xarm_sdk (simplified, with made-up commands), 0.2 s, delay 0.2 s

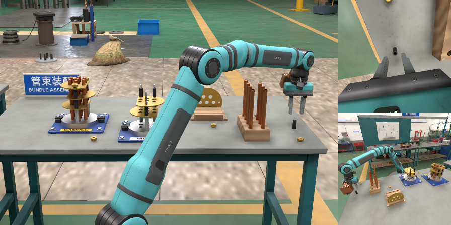R 334 -836 80, 0 0 -100, 33 94 0, 36. Base. Camera -1176 277 680, 89 -32 -32, -34 -94 0
arm.set_servo_cartesian([333.7, -836.5, 79.7, 179.9, 0.0, 160.8])
arm.set_gripper_position(278)
base.move(0.0, 0.0, 0.0)

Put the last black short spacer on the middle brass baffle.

arm.set_servo_cartesian([334.8, -836.2, 43.6, 179.9, 0.0, 160.8])
base.move(0.2, -0.1, 0.0)
